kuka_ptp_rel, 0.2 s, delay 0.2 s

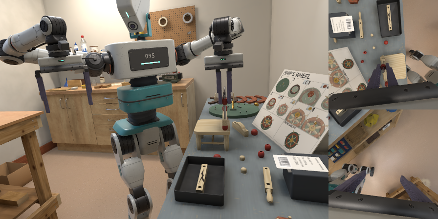R joints 27 105 -6 127 -65 99 -146, 285 -389 246, 0 0 -100, 0 -100 0, 128. L joints 111 25 -105 85 -71 86 12, 507 119 201, 1 0 -100, -69 -72 -1, 19. Torso joints 365. Base. Camera 1090 -437 392, -86 44 -25, 48 87 -9

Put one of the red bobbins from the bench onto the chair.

R: PTP_REL {A1 0.07, A2 0.02, A3 -0.04, A4 -0.05, A5 0.03, A6 0.04, A7 -0.05}
L: PTP_REL {A1 -0.57, A2 -0.45, A3 -1.76, A4 0.05, A5 -0.01, A6 -1.85, A7 -0.02}
L: GRIP(38.9)
